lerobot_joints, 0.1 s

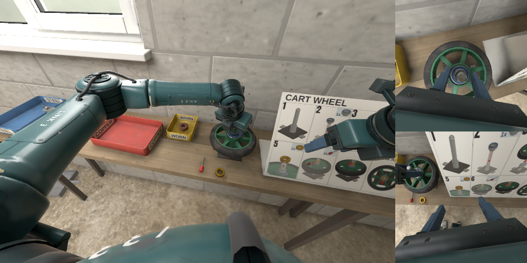R joints 69 64 -52 131 -106 92 46, 424 -232 1023, 44 11 -89, 25 -97 1, 78. L joints 87 16 -93 86 -111 69 49, 554 -16 918, 38 -18 -91, -43 -90 -1, 48. Torso joints 372. Base. Head 14 43. Camera 110 20 1305, 71 17 -68, 24 -97 0
{"right_j1.pos": 68.5, "right_j2.pos": 64.0, "right_j3.pos": -51.9, "right_j4.pos": 131.0, "right_j5.pos": -105.5, "right_j6.pos": 91.9, "right_j7.pos": 46.0, "right_grip.pos": 71, "left_j1.pos": 87.1, "left_j2.pos": 15.9, "left_j3.pos": -93.5, "left_j4.pos": 85.7, "left_j5.pos": -111.2, "left_j6.pos": 68.6, "left_j7.pos": 48.7, "left_grip.pos": 44, "t1.pos": 372.0, "forward.pos": 0.0, "left.pos": 0.0, "turn_left.pos": 0.0, "pan.pos": 13.8, "tilt.pos": 42.9}

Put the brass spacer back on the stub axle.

{"right_j1.pos": 68.6, "right_j2.pos": 64.0, "right_j3.pos": -51.9, "right_j4.pos": 131.0, "right_j5.pos": -105.5, "right_j6.pos": 91.9, "right_j7.pos": 46.1, "right_grip.pos": 71, "left_j1.pos": 87.5, "left_j2.pos": 16.7, "left_j3.pos": -93.3, "left_j4.pos": 87.3, "left_j5.pos": -111.2, "left_j6.pos": 69.1, "left_j7.pos": 49.5, "left_grip.pos": 44, "t1.pos": 372.0, "forward.pos": 0.0, "left.pos": 0.0, "turn_left.pos": 0.0, "pan.pos": 13.8, "tilt.pos": 42.9}
